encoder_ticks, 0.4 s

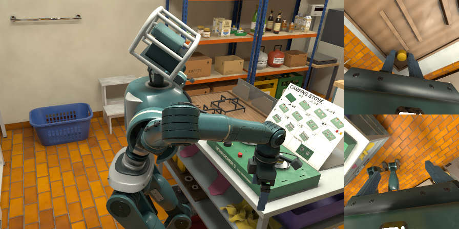R joints -23 130 23 115 -58 71 -144, 389 -304 1036, 0 0 -100, 0 -100 0, 110. L joints 91 114 -112 51 103 -72 -82, 52 792 848, 1 2 -100, -31 -95 -2, 31. Torso joints 373. Base. Camera 180 -1059 1662, -8 89 -45, 99 11 4
1788,3532,2313,3361,1393,2855,412,110,3089,3344,770,2634,3220,1226,1110,31,373,0,0,2048

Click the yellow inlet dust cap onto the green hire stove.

1788,3532,2313,3361,1392,2855,412,110,3090,3346,763,2640,3219,1236,1117,31,373,0,0,2048
